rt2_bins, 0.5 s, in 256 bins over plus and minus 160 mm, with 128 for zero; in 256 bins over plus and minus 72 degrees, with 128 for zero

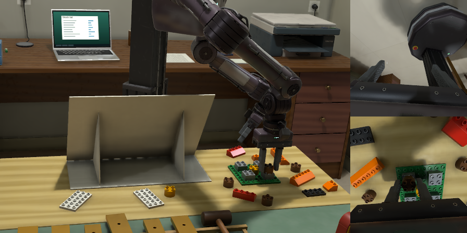R 404 -208 783, 1 0 -100, -81 -59 0, 37. L 186 350 643, -46 -19 -87, 21 -97 10, 110. Base. Camera 642 -1711 1472, -33 88 -34, 93 37 6

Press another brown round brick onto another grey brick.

0 129 129 141 128 128 128 153 128 128 128 128 128 128 0 128 128 128
